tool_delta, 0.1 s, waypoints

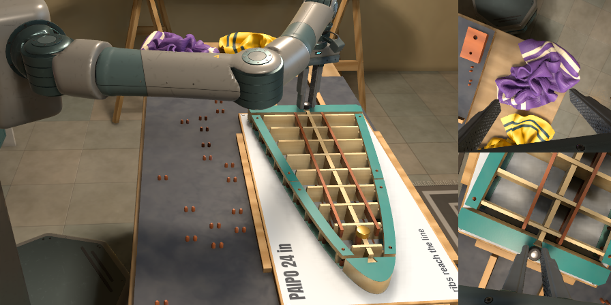R 232 665 1232, 0 100 0, -94 0 -35, 22. L -133 514 1678, 0 100 0, -58 0 81, 128. Base. Camera 1620, 2 56 83, 100 -4 0

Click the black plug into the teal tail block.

R500500504499500499478 L500501500500500500500 B500500500
